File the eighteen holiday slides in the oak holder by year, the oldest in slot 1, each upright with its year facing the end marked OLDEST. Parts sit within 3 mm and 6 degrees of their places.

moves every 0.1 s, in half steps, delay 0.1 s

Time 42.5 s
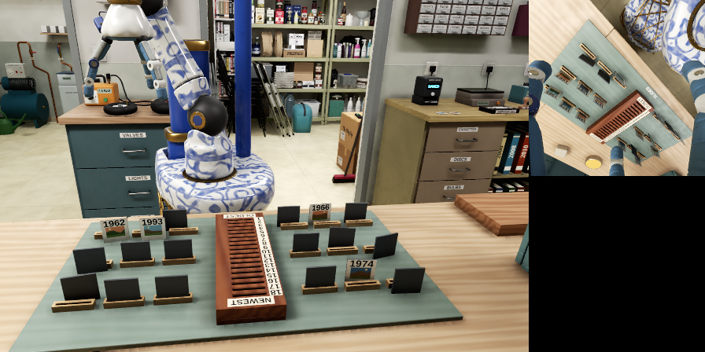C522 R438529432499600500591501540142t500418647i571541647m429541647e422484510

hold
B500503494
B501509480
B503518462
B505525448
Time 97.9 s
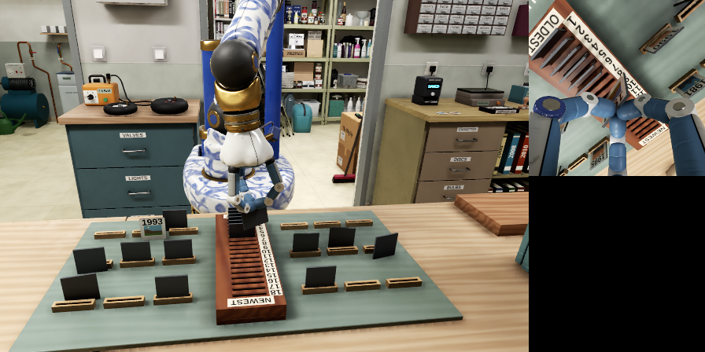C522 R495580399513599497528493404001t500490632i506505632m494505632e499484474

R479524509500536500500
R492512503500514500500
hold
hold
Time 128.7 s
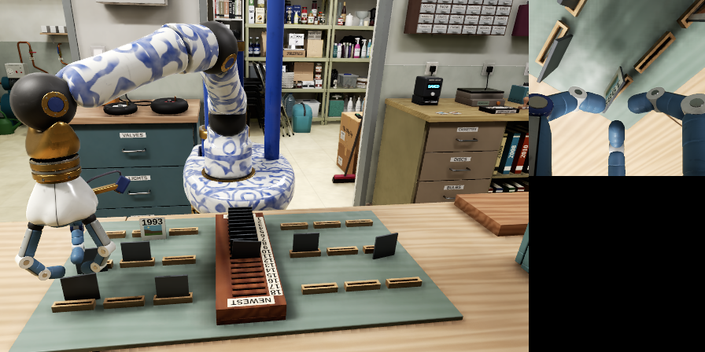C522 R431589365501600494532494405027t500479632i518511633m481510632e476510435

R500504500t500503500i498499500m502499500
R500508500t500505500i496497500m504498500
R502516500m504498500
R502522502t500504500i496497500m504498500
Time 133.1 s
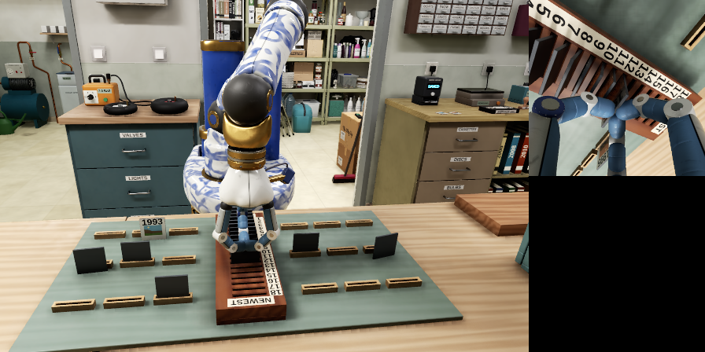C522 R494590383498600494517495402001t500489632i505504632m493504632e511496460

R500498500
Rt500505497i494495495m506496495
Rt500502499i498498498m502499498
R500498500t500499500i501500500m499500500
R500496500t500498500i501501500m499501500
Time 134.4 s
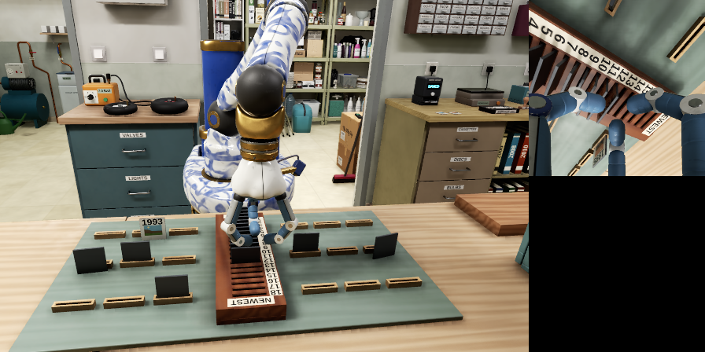C522 R504586385499600494519494402026t500479633i518510632m482510633e514494465

R610496529500490500500
R616500528500490498500
R616500528502490498500
R617500530502490498500e537514526
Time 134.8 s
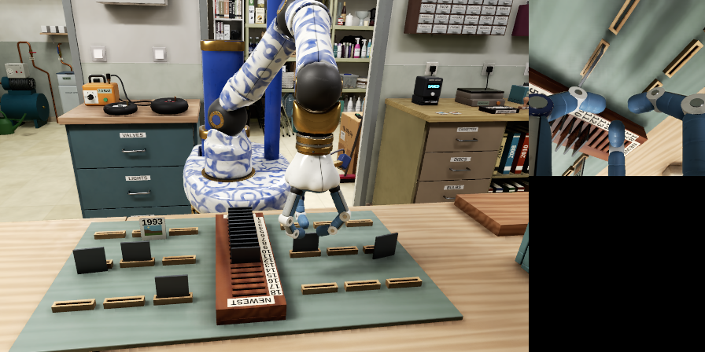C522 R528585391500600494526494404026t500479633i518511632m482510633e521495472

R616500528500490498500e539518525
R614498528500490498500e537520522
R608502527500490498500
R589510521500492498500
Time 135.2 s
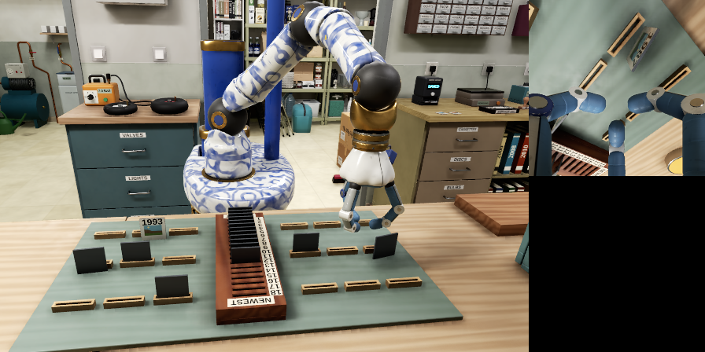C522 R552586398500600494533494406026t500479633i518511632m482510633e529500476

R564516516500494498500
R533516508
R512512502
R502508500
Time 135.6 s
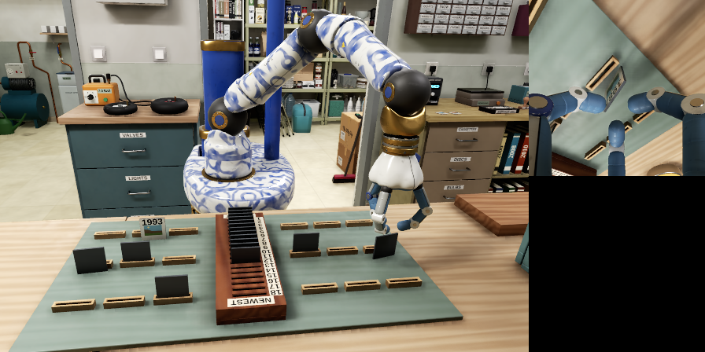C522 R561589400501600494536494407026t500479633i518511632m482510633e532502477

hold
hold
hold
R500502500t500506500i496498500m504498500
R500508500
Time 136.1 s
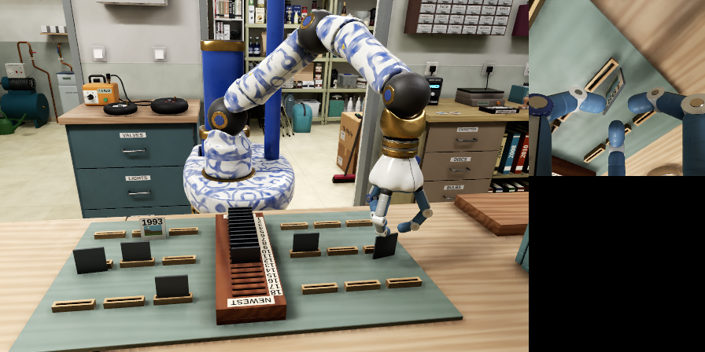C522 R561589400501600494535494407025t500480633i518510632m482510633e532503477

R500516500i496498500m504498500
R500520500t500504500i496497500m505498500
R500518500t500504500i496497500m504498500
R500514502i496497500m504497500
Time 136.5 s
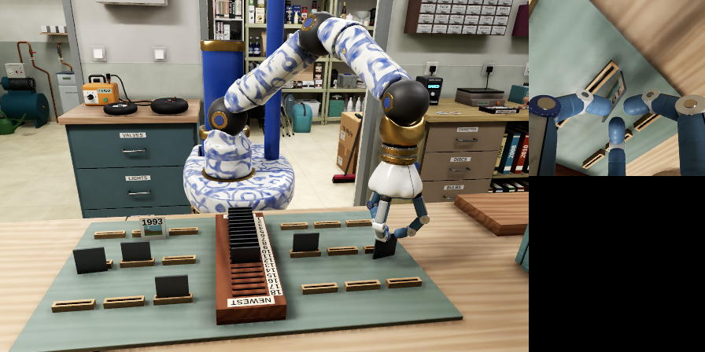C522 R562593400501600494535494407013t500486633i513507633m487508633e533504476

R498508502t500504500i496498500m504497500
Rt500504500i495498500m504497500
Rt500499500i496498500m505497500
R500500498i495497500m500500499
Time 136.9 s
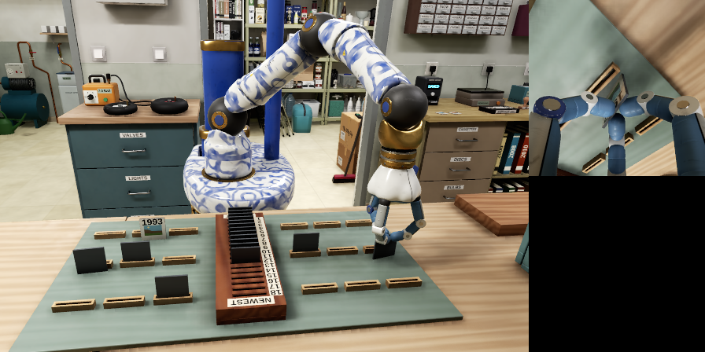C522 R561594400502600494535494407006t500489633i509506633m491505634e533504476

R500496498i495497499
R500492500t500501499i499499499m502499499
R498484500t500504498i497498497m506497497
R492474499t500507496i494496494m509495495
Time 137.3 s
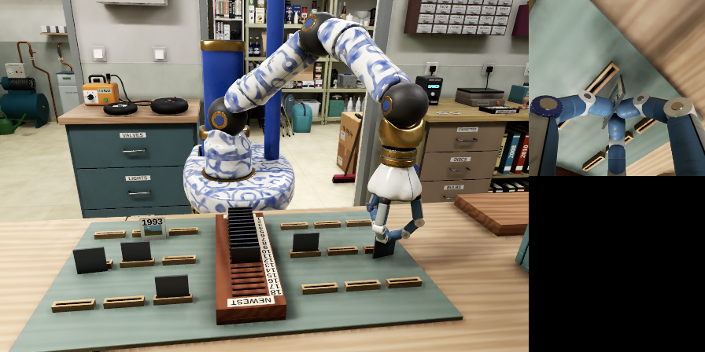C522 R561593400501600494535494407004t500488633i507504633m492505633e533503476

R471450492502502498500t500508495i492495492m510494493
R446430485501504496500t500507496i492495493m508495494e468468500
R414426474501508496500
R393436469501510496500m508495494
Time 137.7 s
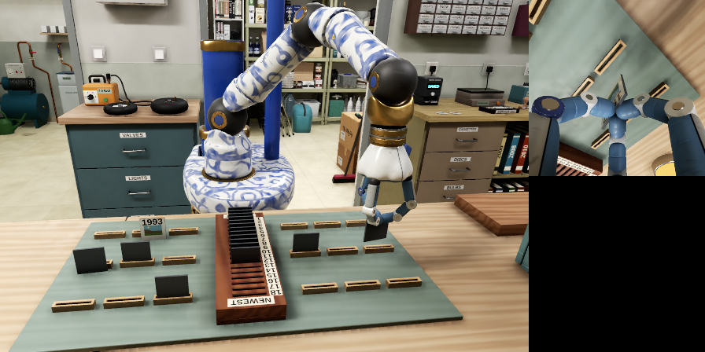C522 R551580397504600494532494406001t500489632i506504632m494504632e526497476

R381460464503512496500
R378482463503512494500
R380496462501512494500e460492471
R379500465501512496500e466498468
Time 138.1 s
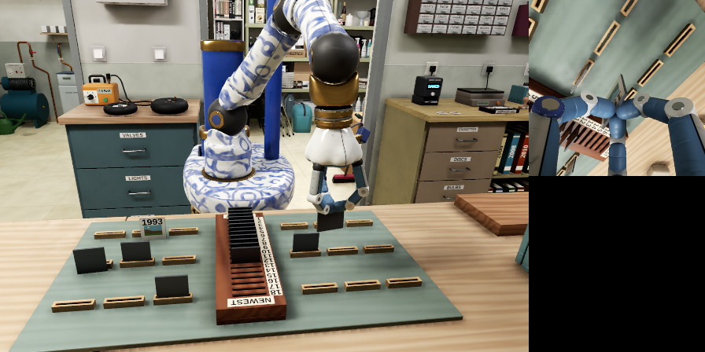C522 R525574389508600496524494403001t500489632i506504632m494504632e515492471

R381500464501512496500e463500462
R383500464501512494500e461502459
R398506470500510496500
R421516478500508498500
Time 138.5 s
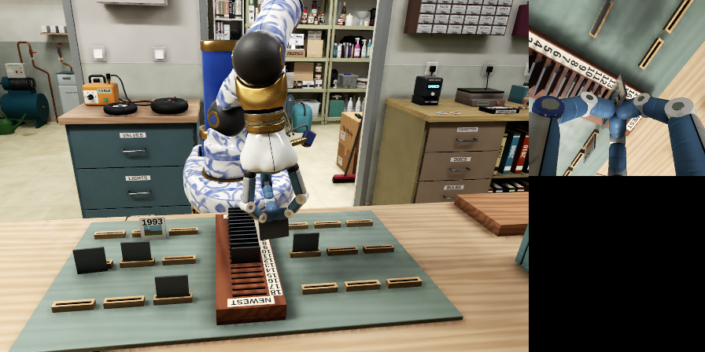C522 R501575381512599496515494401001t500489632i506504632m494504632e507493462

R452532486
R479542493500502500500
R494536497
R498522500
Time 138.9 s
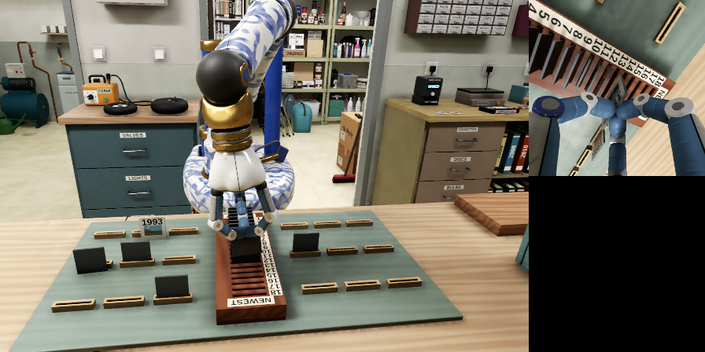C522 R495582379512599496513494401001t500489632i506504632m494504632e505495457

R500510500
hold
hold
hold
R500506502501502496500
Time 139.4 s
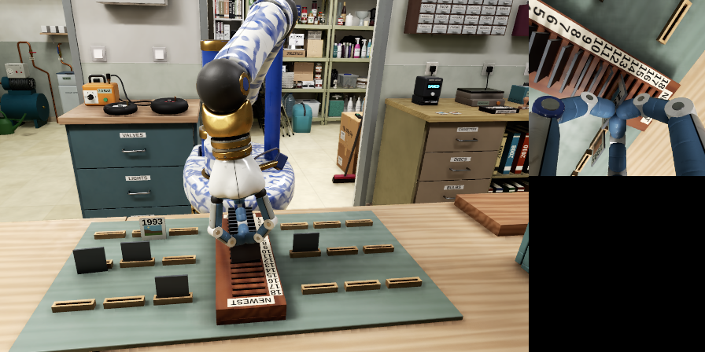C522 R495584379512599496513494401001t500489632i506504632m494504632e505495457

R500512502501504494500
R496518500501502496500
R494520499500500500500
R498518500499500508500
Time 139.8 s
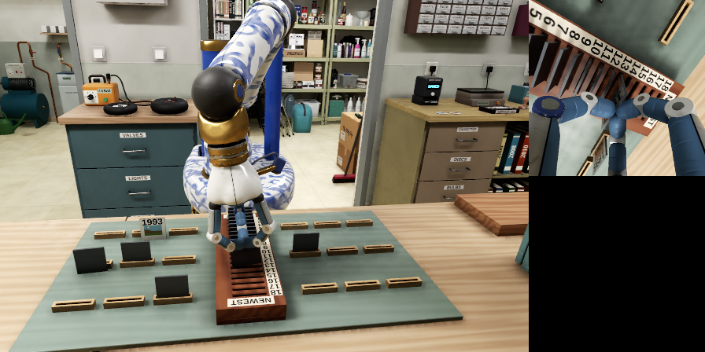C522 R494587379515599496512495401001t500489632i506504632m494504632e505496455

R506512501498500514500
R510508501498500516500
R508504501498500514500
R504502501499500508500
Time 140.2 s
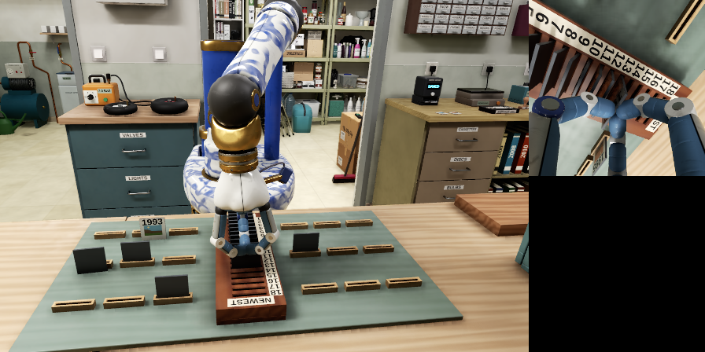C522 R495589380504600495512494401001t500489632i506504632m494504632e509497457

hold
hold
Rt500505497i494496495m506496495
R500496500t500502499i498499498m502498498
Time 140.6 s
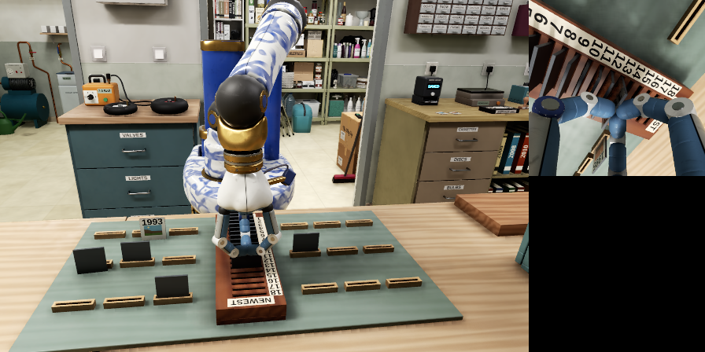C522 R495589380503600495512494401001t500489632i506504632m494504632e510498457

Rt500499500i501500500m499500500
R500496500t500498500i501501500m499501500
R500494500t500498500i502501500m499501500
R498492500t500498500m498501500e506502501
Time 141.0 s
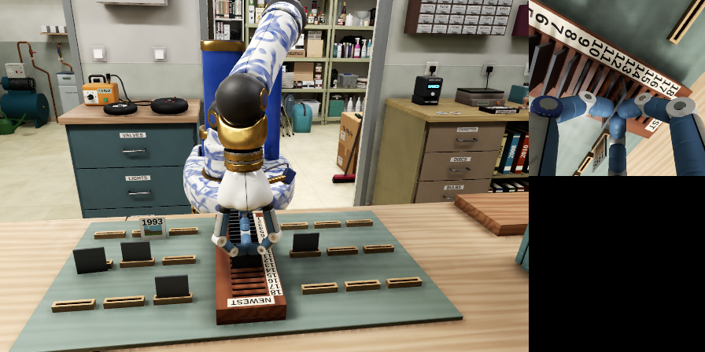C522 R495589380503600495512494401005t500487632i508505633m493506632e510497458

R492490501t500494500i506503500m494503500
R482490500t500490500i510505500m490505500
R452488502500498500500t500493500
R422488506500496502500t500497500
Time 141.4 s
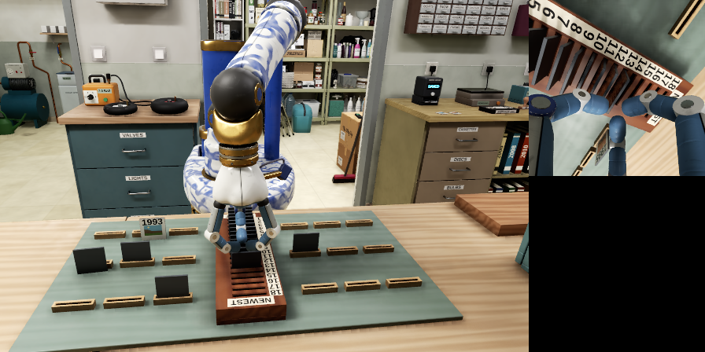C522 R491586380503600495513494401022t500479632i516509632m485509632e508497457

R398492509500496502500
R386498508500496502500m498500500
R380500507498496502500e453500478
R378500509498494502500e453504476
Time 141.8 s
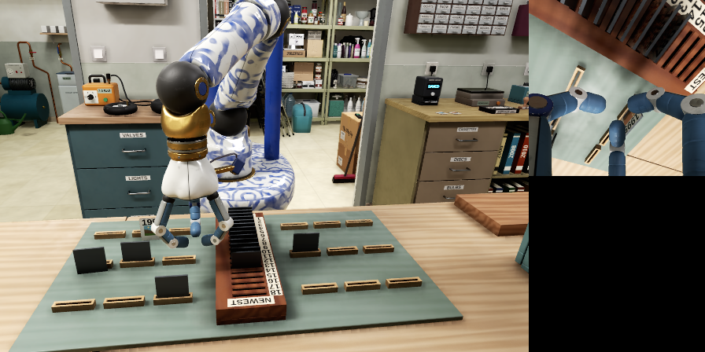C522 R467586381502600494516494401026t500479632i518511633m482510632e499495454

R380500509e450506474
R380498509500496502500e446508470
R382500507500496502500e444510471
R388502508498496502500e444514473
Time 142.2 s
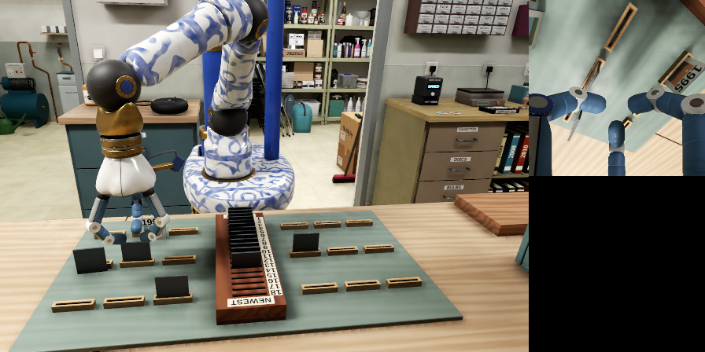C522 R442585382502600495520494402026t500479632i518511633m482510632e487497448

R410510507498496502500
R434516504
R464516502500498502500
R486512500
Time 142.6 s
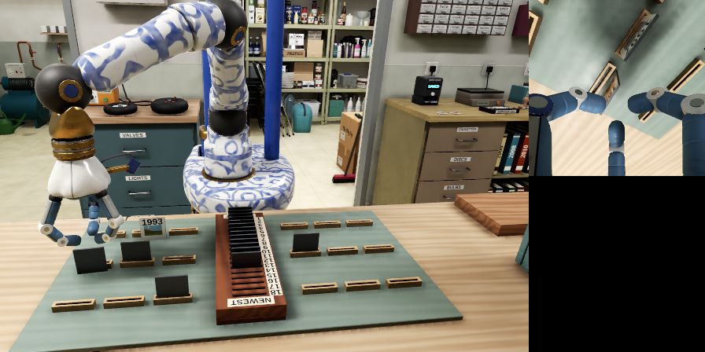C522 R427588383502600494522494403026t500479632i518511633m482510632e479500443

hold
R502502500
hold
hold
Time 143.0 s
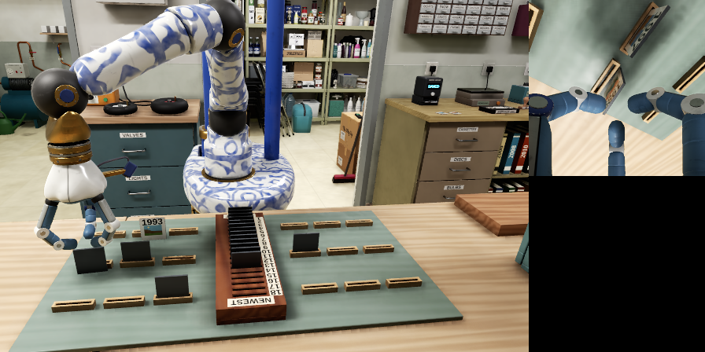C522 R427589383501600494522494403026t500479632i518511633m482510632e479500443

R500504500t500503500i498499500m502499500
R500508500t500505500i496498500m504498500
R500516500500498500500
R500520502t500504500i496497500m504498500
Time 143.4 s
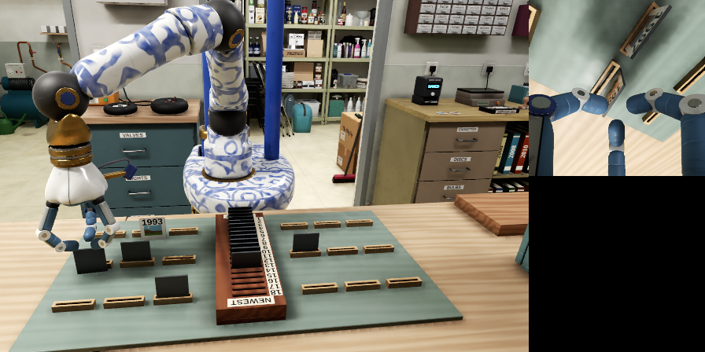C522 R427591383501600494523494403019t500483632i516509633m484509632e479501443

R500520500t500504500i496497500m504498500
R500516500i496497500m504498500
Rt500504500i496498500m504498500
Rt500504500i495498500m504498500
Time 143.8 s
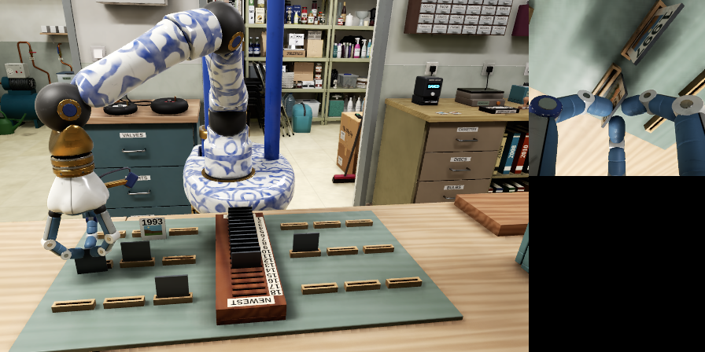C522 R427595383501600494523494403010t500487632i511506633m488507632e478502442

Rt500504500i495498500m504498500
Rt500499500i495497500m504498500
R500496500i500500499m504497500
R500492500m505497500
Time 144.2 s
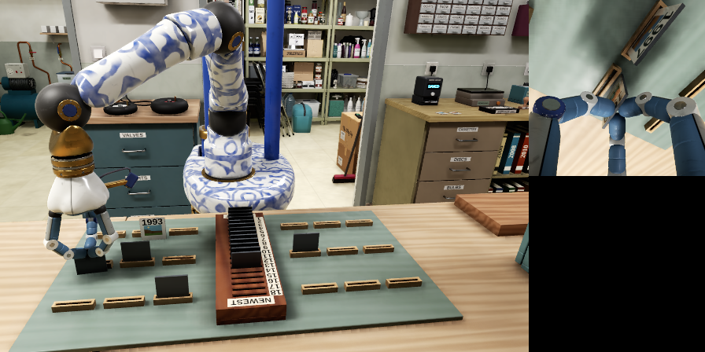C522 R427594383501600494523494403005t500487633i508505634m492505633e478501442

R500484500m505497500
R500476500t500504498i495497497m503498497
R504452500t500506496i491495495m505497494
R510432499t500508495i489493493m507496492
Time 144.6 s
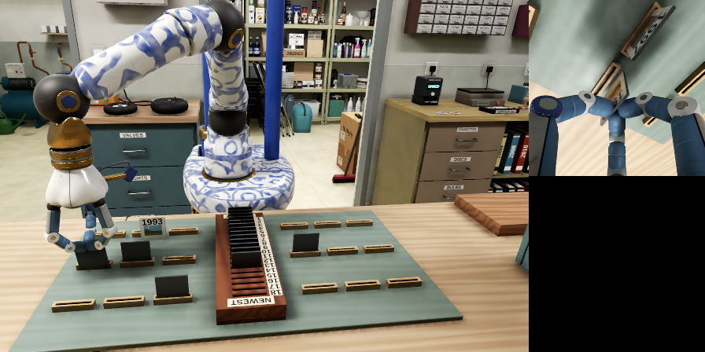C522 R427588383501600494523494403002t500488632i507504632m494504633e479499444

R534426498500502498500e521478526
R562434494
R591458489501504496500
R609482486503504494500
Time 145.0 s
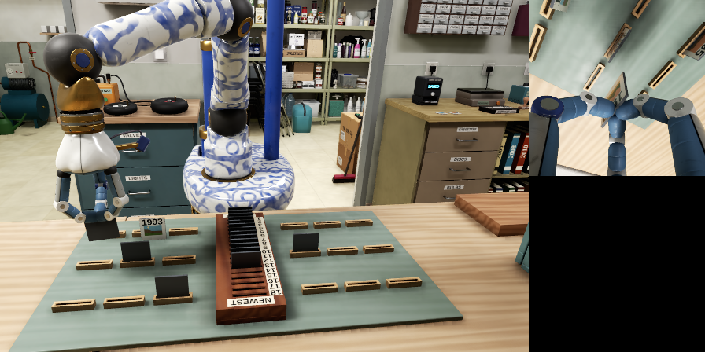C522 R439575382503600494521494402001t500489632i506504631m494504632e485494450

R619496485503504494500
R621498485501506494500e549496518
R621500485501506492500e548500514
R619502485501504492500e542502513
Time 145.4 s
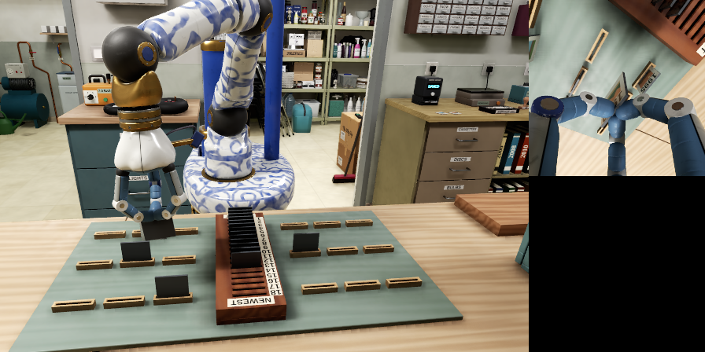C522 R465574379507600495517494402001t500489632i506504631m494504632e495493454

R619500485501504492500e540504513
R615500486501504494500
R599508488501504494500
R577518490
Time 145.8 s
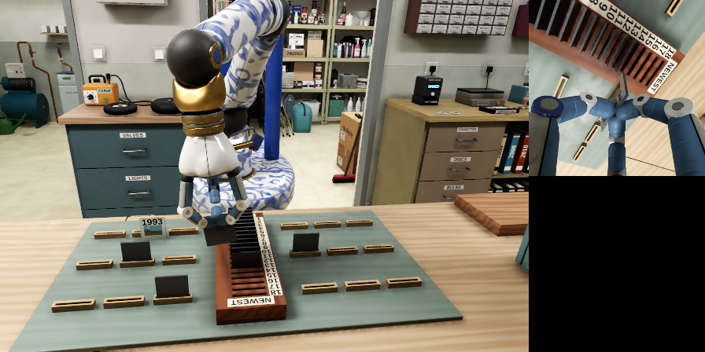C522 R489575377511599496514494401001t500489632i506504631m494504632e503495456

R546532494500502496500
R520540498
R504534500
R500522500
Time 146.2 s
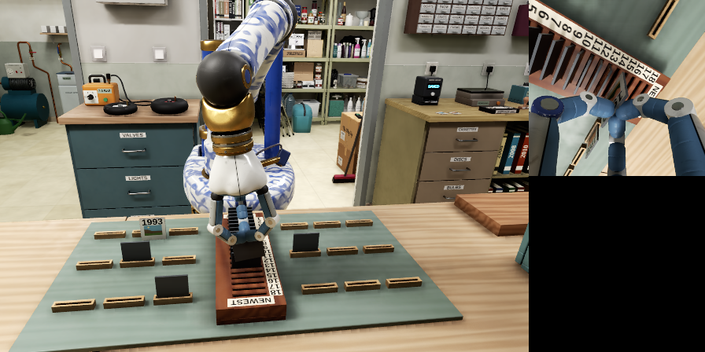C522 R495582376512599496513494401001t500489632i506504631m494504632e505497455

hold
hold
hold
R498506500499498506500
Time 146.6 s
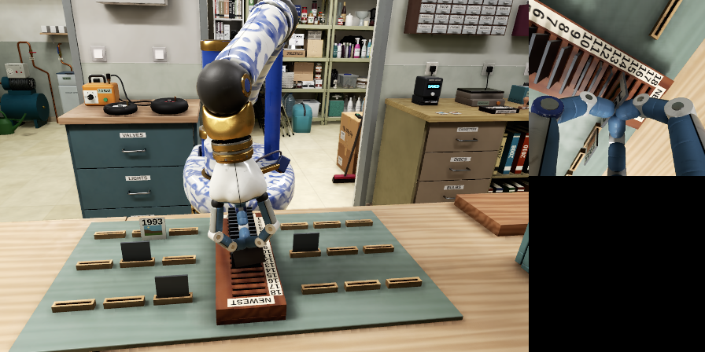C522 R495584376512599496513494401001t500489632i506504631m494504632e505497455

R496514499497496510500
R494520499499498508500
R492520499501500506500
R498518500499500508500
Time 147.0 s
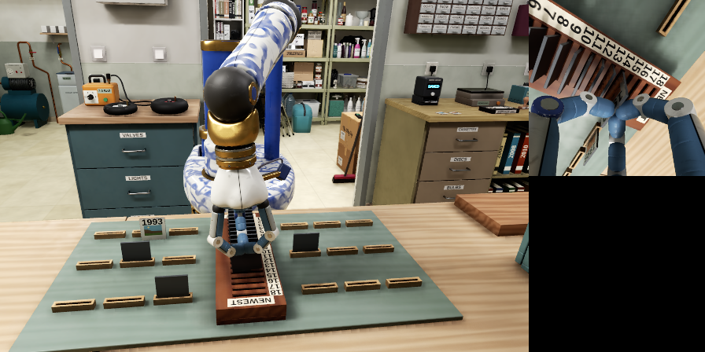C522 R494587376507600495515494401001t500489632i506504631m494504632e507499454

R508512501498500514500
R510506501498500516500e535512510
R508504501498500514500
R504502501499500508500
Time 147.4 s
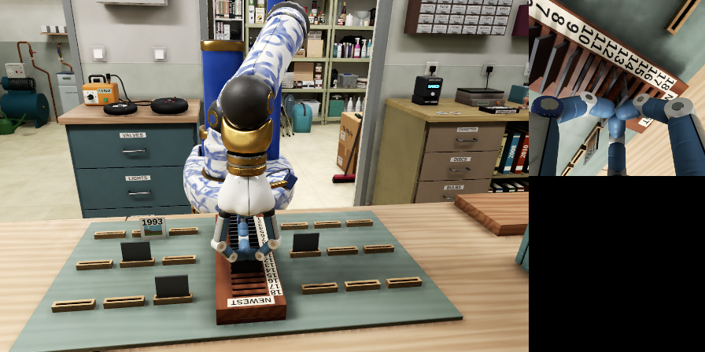C522 R495589376496600493515494401001t500489632i506504631m494504632e513501456

hold
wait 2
R500498500t500505497i494496495m506497495
R500496500t500502499i498499498m502499498
R500496500t500499500i501500500m499500500
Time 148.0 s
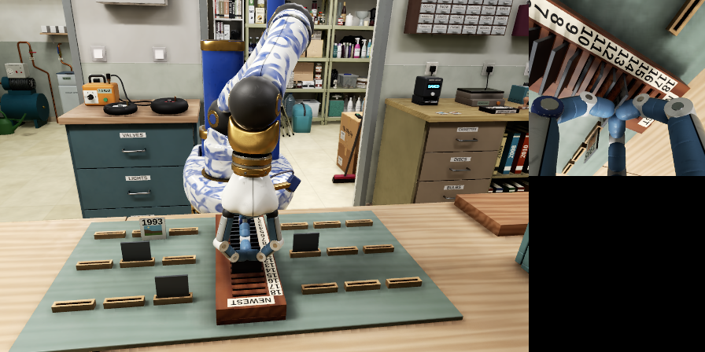C522 R495589376495600493515494401001t500489632i506504631m494504632e514501456

R500496500t500498500i501501500m499501500
R500496500t500498500i502501500m498501500
R500494500t500498500i502501500
R502490502t500494500i506503500m494503500
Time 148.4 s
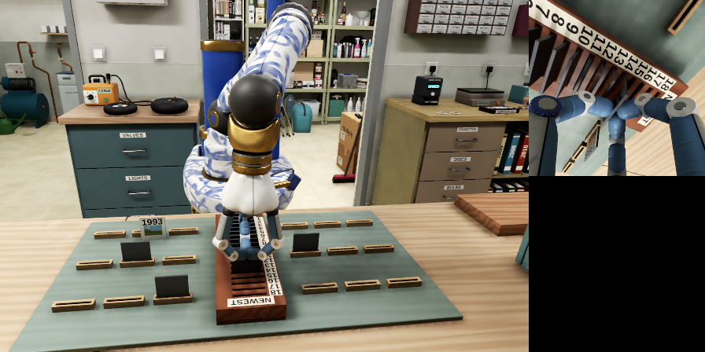C522 R495589376495600493515494401005t500486632i508505632m492505633e514500456

R507486507t500491500i510505501m490506500
R525486523t500493500
R548490542500500498500t500497500
R572494564501502496500
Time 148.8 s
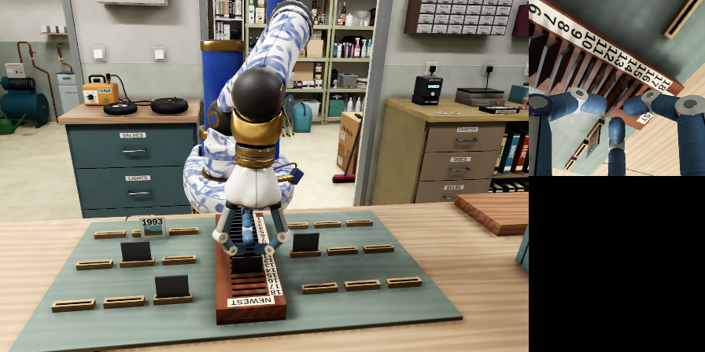C522 R499586379495600493515494401024t500478632i516510632m483510632e515497462

R588500576501502494500
R590508577501502494500i501500500e523478568
R579516571501502496500
R554518548
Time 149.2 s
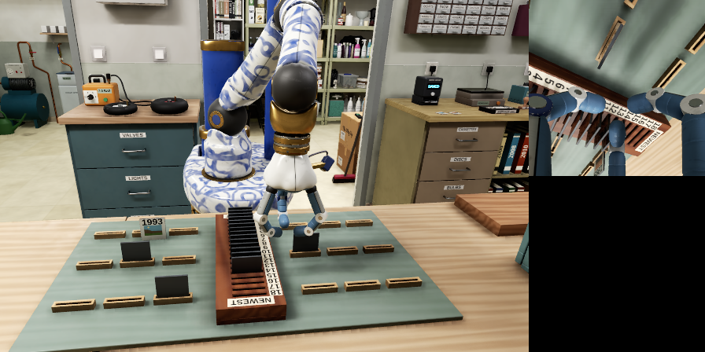C522 R517587395499600493514493401026t500478632i518510633m482511633e519492476

R530514527502500498500
hold
R502502502
R500500500
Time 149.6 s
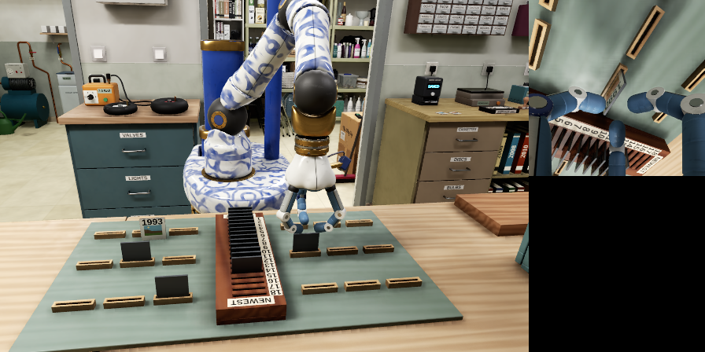C522 R523589400500600494513494401026t500478632i518510633m482511633e520492478

hold
hold
hold
hold
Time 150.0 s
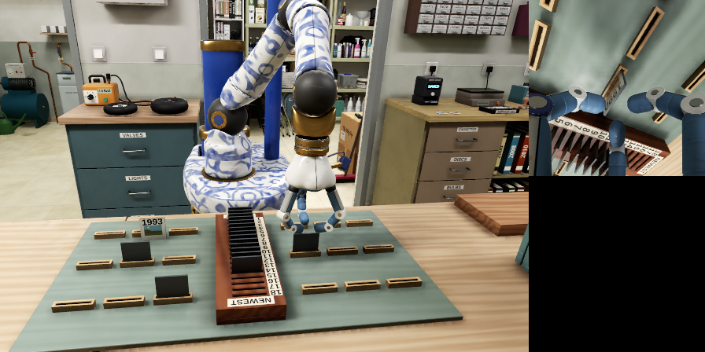C522 R523589400500600494513494401026t500478632i518510633m482511633e520492478

R500504500t500505500i495498500m504497500
R500508498
R502514498i496498500m504497500
R502520500t500504500i496497500m504498500
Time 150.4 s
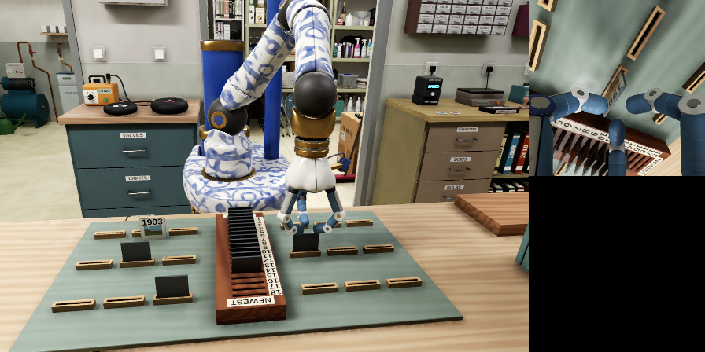C522 R523590400500600494513494401019t500483632i515509633m485509633e520493477

R500520502i496497500m504498500
R498514500t500504500i496497500m504498500
Rt500504500i495497500m504497500
R500502500t500504500i495497500m504497500
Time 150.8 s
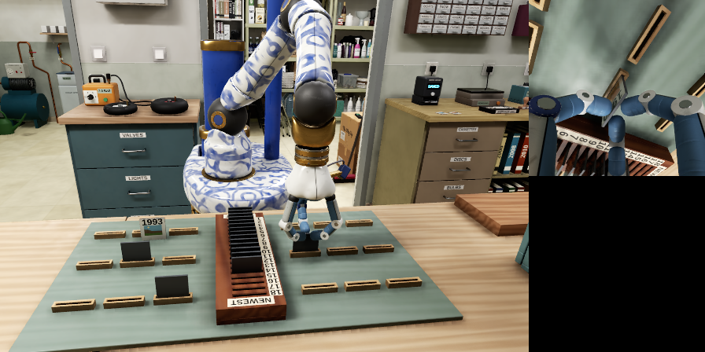C522 R523594400500600494513494401010t500486632i511506633m489506633e521493476

Rt500504500i495497500m504497500
Rt500499500i500500499m505497500
R500498500m505497499
R500494500t500502499i496498498m503499498
